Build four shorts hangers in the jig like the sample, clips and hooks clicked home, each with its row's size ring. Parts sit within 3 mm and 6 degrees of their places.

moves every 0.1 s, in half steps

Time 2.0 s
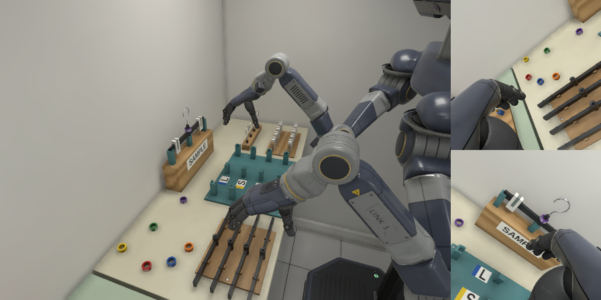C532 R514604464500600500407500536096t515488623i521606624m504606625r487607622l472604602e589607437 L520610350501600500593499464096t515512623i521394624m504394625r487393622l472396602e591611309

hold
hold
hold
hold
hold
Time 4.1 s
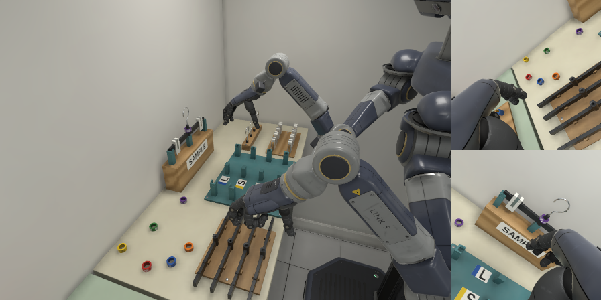C532 R513604463500600500407500536096t515488623i522605624m505606625r488580621l473591608e589607437 L520610350501600500593499464096t515512623i524395624m506394625r490460566l479462561e591611309

Ri502500500r503460446l506447457
Rr501486460l503474455
Rr501498482l500496472
Rr500500495l500500493
Rl501500498
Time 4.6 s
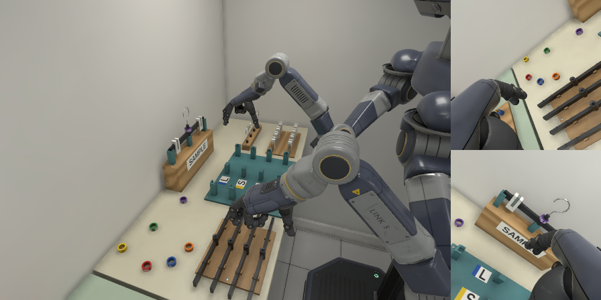C532 R513604463500600500407500536096t515488623i524605624m506606625r490540567l478539562e589607437 L520610350501600500593499464096t515512623i524395624m506394625r490460566l479461560e591611309

R502496504l501500498
R503492513500502503500
R501486524501504506500e493504518
R500480534501504508500e488506527
R500474544501506511500e486506533
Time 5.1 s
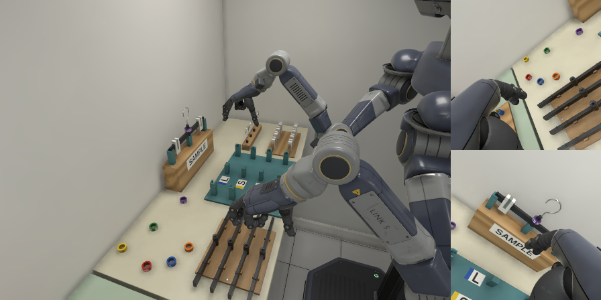C532 R513601468496600501407496538096t515488623i524605624m506606625r490540566l479539560e588607440 L520610350501600500593499464096t515512623i524395624m506394625r490460566l479461560e591611309

R499468551501508514500e485506540
R503462559503508515500e485508550
R506458565504508517500e484510557
R511454569505508519500e486512564
R514452571506508521500e490512572
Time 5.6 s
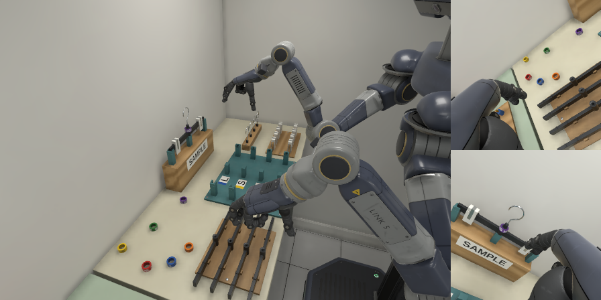C532 R513591484481598505412481544096t515488623i524605624m506606625r490540566l479539560e583610454 L520610350501600500593499464096t515512623i524395624m506394625r490460566l479461560e591611309

R518452572509506520500e492512579
R524454572513504519500e498514584
R529458568514504517500e504514589
R534462562514502517500e511512593
R538468555514500514500e519514596
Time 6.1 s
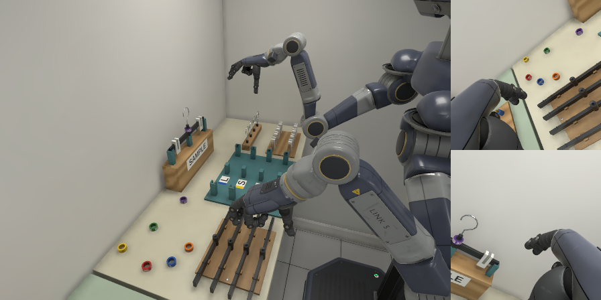C532 R518578503465592518419461544096t515488623i524605624m506606625r490540566l479539560e584613478 L520610350501600500593499464096t515512623i524395624m506394625r490460566l479461560e591611309

R540478549515498510500e526512597
R540490546516496506500e536512595
R540504543514496502500e544512591
R540518543511498499500e552514587
R540530543508498494500e560512584
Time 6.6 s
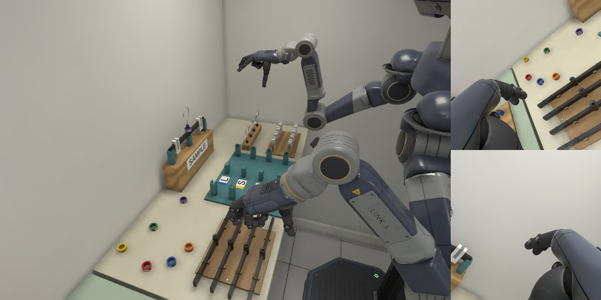C532 R528577516461587530420452536096t515488623i524605624m506606625r490540566l479539560e594617503 L520610350501600500593499464096t515512623i524395624m506394625r490460566l479461560e591612309

R542540540505496491500e568510577
R546548536502496488500e573514569
R550554531499496486500e575510563
R551560527496496483500e579508555
R555564522493496484500e579508545
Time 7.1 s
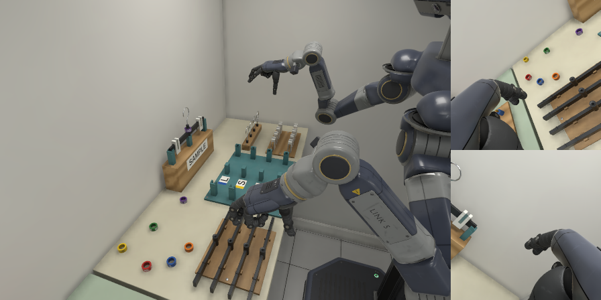C532 R540591525470591530414461532096t515488623i524605624m506606625r490540566l479539560e615620522 L520610350501600500593499464096t515512623i524395624m506394625r490460566l479461560e591611309

R557566516491498482500e580510535
R558566512488498483500e578508528
R557562506486498483500e576506521
R557560500486498483500e571506515
R555556496486498483500e566504511
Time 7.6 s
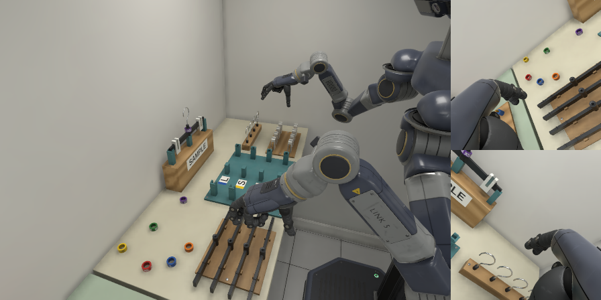C532 R556610527485597520408479534096t515488623i524605624m506606625r490540566l479539560e637623529 L520610350501600500593499464096t515512623i524395624m506394625r490460566l479461560e591611309

R552552494486498486500e562504507
R549546491485500487500e556504502
R545540490485500487500e548504501
R540534489488500490500e541504498
R536528488488500493500e535504495
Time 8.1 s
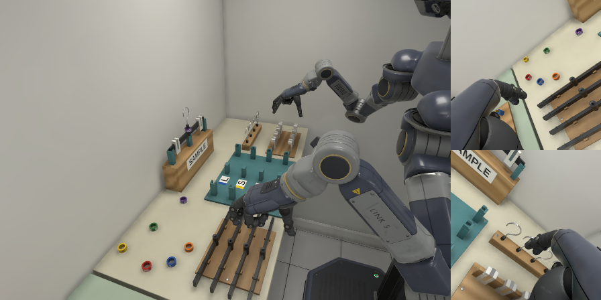C532 R569622524496600507406494535096t515488623i524605624m506606625r490540566l479539560e652624529 L520610350501600500593499464096t515512623i524395624m506394625r490460566l479461560e591611309

R527520489489500494500e528502497
R520514491491500495500e520500498
R515510494495500496500e511500499
R510506498e506500499
R504502498498500499500
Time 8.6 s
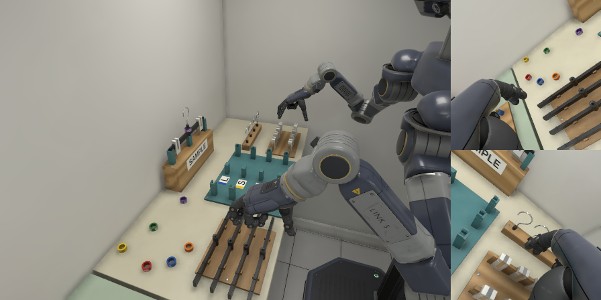C532 R574626522500600500406500535096t515488623i524605624m506606625r490540566l479539560e657625528 L520610350501600500593499464096t515512623i524395624m506394625r490460566l479461560e591611309

hold
R502498501
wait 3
R503498500
hold
hold
R503520500t500502501i500497501m500498500 L490514512t500498501i500503501m500502500
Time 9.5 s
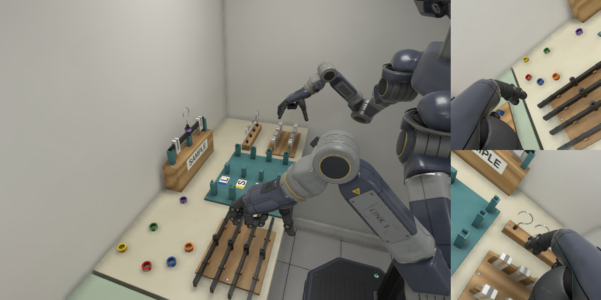C532 R574626522500600500406500535096t515488623i524605624m506606625r490540566l479539560e657625528 L520610350501600500593499464096t515512623i524395624m506394625r490460566l479461560e591611309

R503544500t500510501i500487501m500490500 L477530525t500490501i500513501m500510500
R503554500t500511501i500485501m500488500 L468538533t500489501i500515501m500512500
R503556500t500514501i500488500m500488500 L466540534t500486501i500512500m500512500
R503556500t500512500i500490500m500488500 L469542534t500488500i500510500m500512500
R503556500t500512500i500489500m500488500e526528456 L469540534t500487500i500511500m500512500
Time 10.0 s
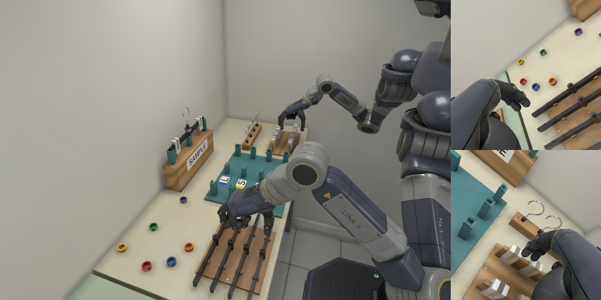C532 R574639522500600500406501535075t515501625i524590626m506593625r490540566l479539560e662634518 L512619357501600500593499464075t515499625i524410626m506407625r490460566l479461560e586616314

R503554500502500501500t500512500i500489500m500488500e525524458 L466540534t500488500i500511500m500512500
R503548500t500512500i500489500m500488500 L466542534t500488500i500511500m500512500
R503528500t500511500i500489500m500488500 L468542533t500489500i500512500m500512500
Rt500509500i500494500m501489500 L469540534t500491500i500513500m500512500e483510517
Rt500502500i500495500m501495500 L468540536t500491500i500506500m500511500e483510517
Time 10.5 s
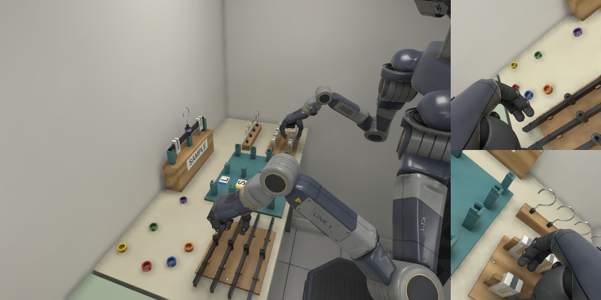C532 R574650522500600500406500535037t515520625i524571626m506573625r490540566l479539560e666639510 L502632368501600500593499464036t515480625i524430626m506428625r490460566l479461560e581620319

Rt500503500m500497500 L466540534t500492500i500505500m500505500e481512520
Rt500500499 L468540533t500497500m500504500e479512522
Rt500507499i499496499m500496499r500500499l500501498 L468542533m500501500e482510522
Rt500503500i500500499m500499500r500500501l500501499 L468542533t500495499i500503499m500504499r500500499l500499499e484510523
Rt500505499i500498499m500498499r500500499 L472544531t500498500i500500499m501500500r500499500e484512523
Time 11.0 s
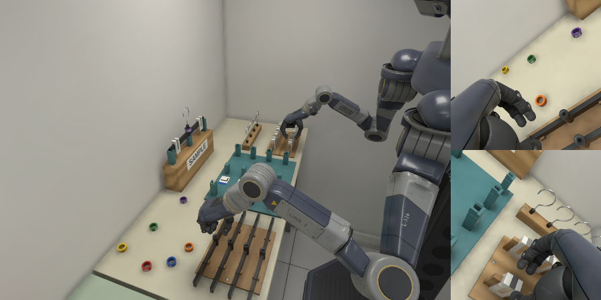C532 R574650522500600500406500535027t515525624i523567625m506568625r490540565l479539559e666638510 L492644377501600499593499464023t515473624i524435626m506435625r490460566l479461560e575622325

Rt500499500i500502500m500501500r500500501 L477550528i500499500e492516522
L481554520e499518520
L488556511e506520515
Rt500499501 L496550507502500501500r500501500e511520512
L500528503e511512506
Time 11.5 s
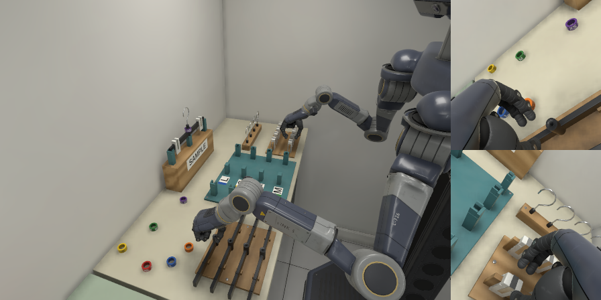C532 R574650522500600500406500535029t515524624i523569625m506569625r490540566l479539559e666639510 L487658382501600500593499464023t515472625i524434626m507434625r490459566l479460559e575627330

hold
hold
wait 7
L503498500
hold
hold
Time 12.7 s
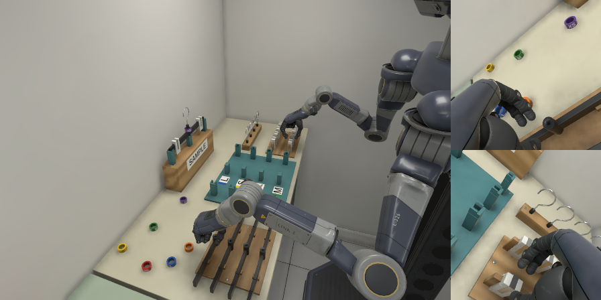C532 R575650522500600500406500535030t515524625i523569625m506569625r490540566l479540559e666639510 L487659382500600500593500464023t515472625i524434626m507434625r490460566l479460559e575627331

L501516498
L501532496499498502500t500495500i500505500m500505500
L501538496i500506500
L500532497t500494500i500506500m500505500
L503520500t500495500i500506500m500506500
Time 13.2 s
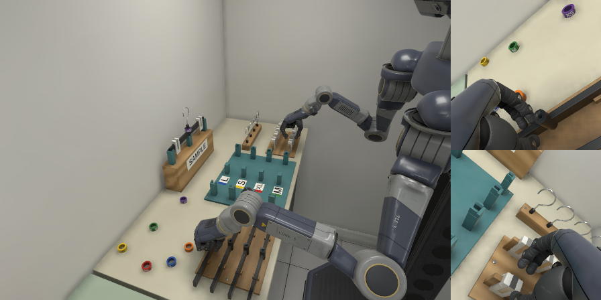C532 R574650522500600500406500535030t515524625i523569625m506569625r490540566l479539559e666639510 L487667381500600500594500465012t515466625i524440626m507440625r490460566l479460559e578630332

L503506500t500495500i500506500m500505500
Lt500495500i500506500m500506500
Lt500499500i500502500
Lt500494497i499504498m499503498
Lt501488495i498506497m499505497r500500497l500500498
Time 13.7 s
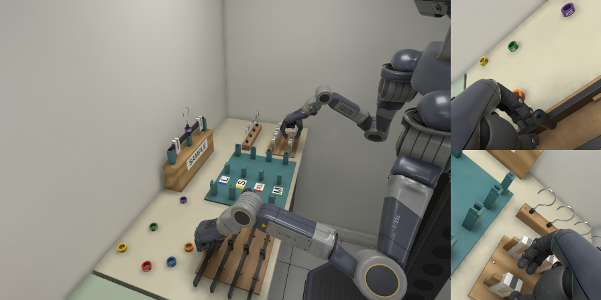C532 R574650522500600500406500535030t515524625i523569625m506569625r490540566l479540559e666639510 L487668381500600500594500465006t515465625i524444626m507444626r490460566l479460559e578630332

Lt501483494i498508497m499506496l501500497
L503494500t502485495r500500497
L503470500r500500497l501499498
L501442498r500500497l500500498e483478486
L502416501t501486495i498508497r500500497l500500498e471466481
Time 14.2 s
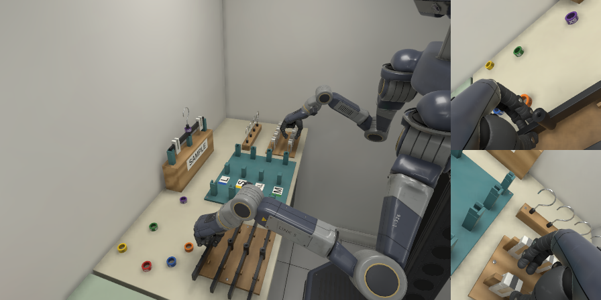C532 R574650522500600500406500535030t515524625i523569625m506569625r490540566l479540559e666639510 L487660381500600499594500465004t515463624i524444626m506444625r490460561l479460555e576628331

L503402505r500500497l500500498e464460483
L504406527e457460495
L506420549r500499497l500499498e451462509
L510452579e451474524
L512480595e454486540
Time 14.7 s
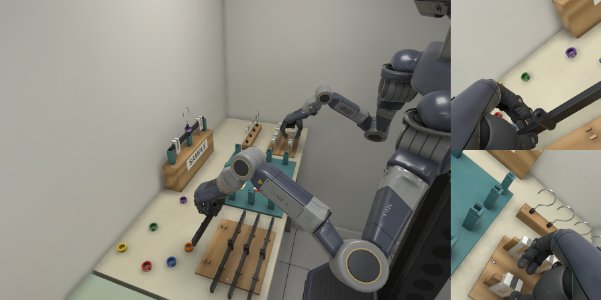C532 R575650522500600500406500535030t515524625i523569625m506569625r490540566l479540559e666639510 L489640394500600500594500465004t515463624i524444626m506444625r490460557l478459552e565619331

L512496604r499499499l500499498e456492549
L512502604e458492554
L511502603e457490558
L511502603r500498499e459490562
L512502601e462488567
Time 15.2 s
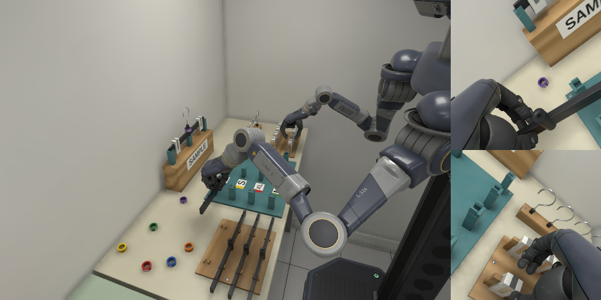C532 R575650522500600500406500535030t515524625i523569625m506569625r490540566l479540559e666639510 L491641420500600499594500465004t515463624i524444626m506444625r490458556l478458551e553616347

L512502601e467486571
L512502601e470484577
R501500498 L514502602e473482579
L511502603e478480583
L511502603e484478585
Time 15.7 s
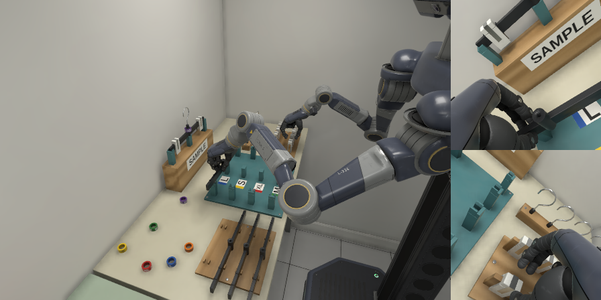C532 R574650522500600500406500535030t515524625i523569625m506569625r490540566l479540559e666639510 L494642452500600499594500465004t515463624i524444626m506444625r490457556l478458551e545611368

L512502601e490478588
L512502598e495476587
L511500584
L510500563
L506500534
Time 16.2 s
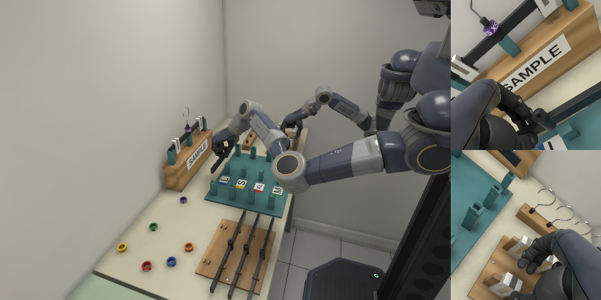C532 R574650522500600500406500535030t515524625i523569625m506569625r490540566l479540559e666639510 L497643475500600499594500465004t515463624i524444626m506444625r490457556l478458551e544606389

hold
hold
hold
hold
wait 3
L501498496
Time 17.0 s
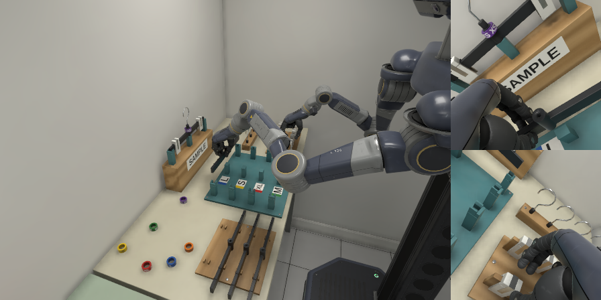C532 R574650522500600500406500535030t515524625i523569625m506569625r490540566l479539559e666639510 L496643475499600500594501465004t515463624i524444626m506444625r490457556l478458551e545605390

hold
hold
hold
L502506494503498500500t502482494i498510496m499508497
L503514490504498501500t502481493i498511495m499509496
L502520491
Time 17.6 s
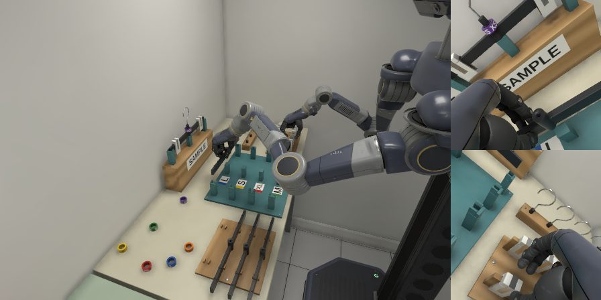C532 R574650522500600500406500535030t515524625i523569625m506569625r490540566l479539559e666639510 L496644474499600501594501466004t515463624i524445626m506444625r490457556l478458551e545607389

L499522494
L500522497
R501502498 L501520498
R501514498 L501518498
R501526496t500505500i500497501m500497501 L503516497
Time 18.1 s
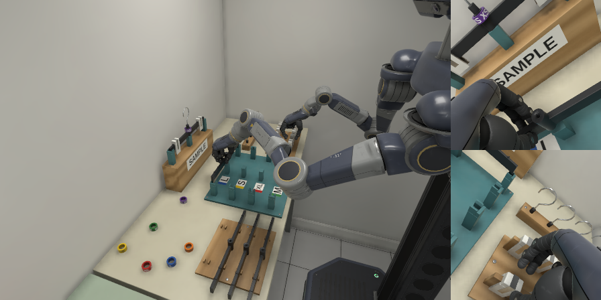C532 R574652522500600500406500535030t515524625i523569625m506569625r490540566l479540559e666639509 L496651474499600501594502466004t515463624i524445625m506444625r490457556l478458551e546610389

R501530496499500502500t500506500m500496501 L503510500502500501500
R501526498t500506500i500496500m500495500 L503506500503500500500
R501514498t500505500i500493500m500494500 L503508500504500498500
Rt500505500m500494500 L501510498506500499500t502486495i498508497m500507497
Rt500505500i500494500m500495500 L501508496506500499500t501495499i499503499m500502499
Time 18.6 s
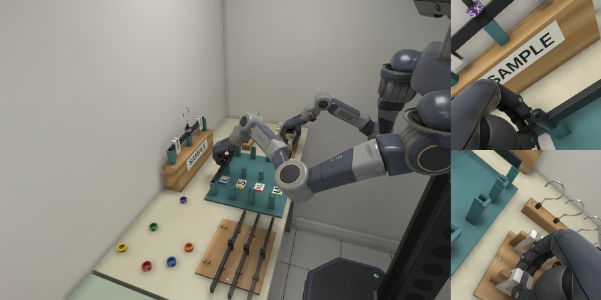C532 R574657522500600500406500535017t515531625i523563626m506563626r490540566l479540559e668642504 L496653474499600503594502466004t515463624i524445625m506444625r490457556l478458551e547612388

Rt500502499i500498499m500499499 L499506494504500498500t500501500i500499500m500499500
Rt500509497i500495498m500496498r500500499l500500499 L501504496t500502500i500498500m500498500
R501496498t501517494i499492497m499493496r500500497l500500497 Lt500503500i500497500m500497500
R501472498t502522493i499490497m499490496 Lt500504500i500496500m500496500
R501442498t502520493i498490497r500500497l501501497 L501494498t500507500i500492500m500493500r500500503l500501504
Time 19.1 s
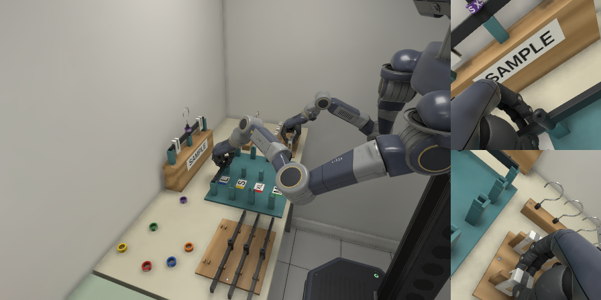C532 R574655522500600500406500535013t515533624i524561625m506561625r490540564l478540557e667641506 L496655474500600506594502466011t515467624i524441625m506441625r490457556l478458551e547613387

R499416494m500490496r500500497l501501498e472462571 L501474498497500500500t500505500i500494500r500501504l500501503e491480505
R491406490l501501498e459450583 L503454497494502501500r500502507l501502506
R469422472r500500497l500500498 L501450483492502501500r500501504l500501502
R443446453 L502458463493502499500r500500503l500500502
R426472439r500501497l500500498 L501476439r500500502l500500502
